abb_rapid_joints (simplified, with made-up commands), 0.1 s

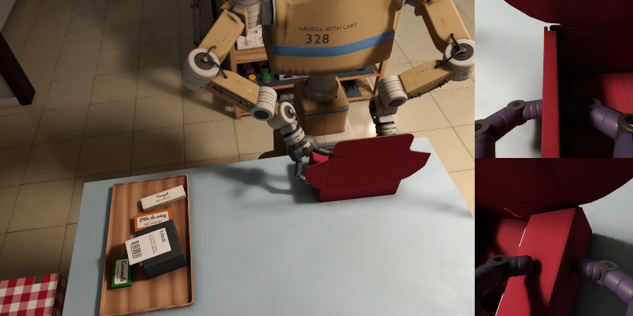R joints 90 38 -119 112 -20 -27 -130, 457 -116 62, 49 47 -74, 23 -88 -41, 35, tips 0 -26 130, 0 25 130. L joints 78 8 -109 96 -68 -60 -94, 473 100 20, 70 0 -71, -1 -100 0, 4, tips 0 10 129, 0 -10 130. Torso joints 490. Base. Camera 1178 -392 1054, -65 2 -76, 11 99 -7
T_ROB_R: MoveAbsJ [89.8,37.7,-118.6,111.9,-20.2,-27.4,-129.8], v10, fine, tool0;
T_ROB_R: g_MoveTo 34.6;
T_ROB_R: Set_thumb [0.0,-26.4,129.8];
T_ROB_R: Set_index [0.0,24.8,130.3];
T_ROB_L: MoveAbsJ [78.4,7.5,-109.5,96.4,-67.6,-60.0,-94.0], v10, fine, tool0;
T_ROB_L: g_MoveTo 4.0;
T_ROB_L: Set_thumb [0.0,10.3,129.4];
T_ROB_L: Set_index [0.0,-10.3,130.4];
Set_torso [489.7];
Set_base [0.0,0.0,0.0];

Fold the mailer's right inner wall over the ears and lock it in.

T_ROB_R: MoveAbsJ [90.0,31.4,-118.9,113.6,-27.6,-40.7,-122.3], v300, fine, tool0;
T_ROB_R: Set_thumb [0.0,-26.0,130.0];
T_ROB_R: Set_index [0.0,25.0,130.4];
T_ROB_L: MoveAbsJ [78.3,7.5,-109.7,96.5,-67.3,-60.5,-94.0], v10, fine, tool0;
T_ROB_L: g_MoveTo 0.0;
T_ROB_L: Set_thumb [0.0,0.2,123.3];
T_ROB_L: Set_index [0.0,7.5,119.2];
Set_base [0.0,-0.1,0.0];
